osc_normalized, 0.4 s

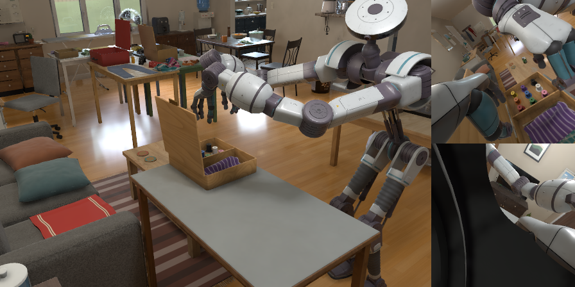R 662 -319 328, -4 -1 -100, -17 99 0, 50, tips 21 23 153, 30 93 154, 5 93 154. L 821 -258 325, 1 1 -100, -21 98 1, 51, tips 21 -22 153, 30 -94 154, 5 -94 154. Base. Camera 1440 1294 915, -36 -84 -40, -91 41 -3

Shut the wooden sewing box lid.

[0.132, -0.031, 0.154, -0.001, -0.031, -0.325, 0.16, 0.000, 0.000, 0.000, 0.000, 0.000, 0.000, 0.000, 0.000, 0.000, -0.133, 0.434, 0.006, 0.001, -0.013, 0.091, 0.04, -0.001, 0.021, 0.000, 0.000, -0.017, 0.000, 0.000, -0.009, 0.000, 0.000, 0.000, 0.000]
